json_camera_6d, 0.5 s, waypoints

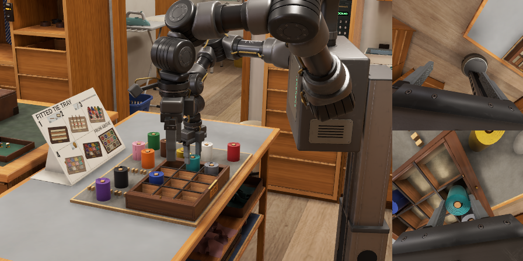R -13 104 2064, 0 94 34, 63 -26 73, 53. L -50 34 1244, 0 94 34, 6 -34 94, 110. Base. Camera 894, 0 -94 -34
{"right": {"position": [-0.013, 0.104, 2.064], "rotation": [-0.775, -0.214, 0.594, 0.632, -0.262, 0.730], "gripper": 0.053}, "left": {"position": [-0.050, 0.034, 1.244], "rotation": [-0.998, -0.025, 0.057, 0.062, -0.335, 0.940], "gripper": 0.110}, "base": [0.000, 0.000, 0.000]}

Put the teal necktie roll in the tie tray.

{"right": {"position": [-0.014, 0.123, 2.071], "rotation": [-0.775, -0.222, 0.592, 0.632, -0.256, 0.731], "gripper": 0.065}, "left": {"position": [-0.050, 0.034, 1.244], "rotation": [-0.998, -0.025, 0.058, 0.063, -0.335, 0.940], "gripper": 0.110}, "base": [0.000, 0.000, 0.000]}
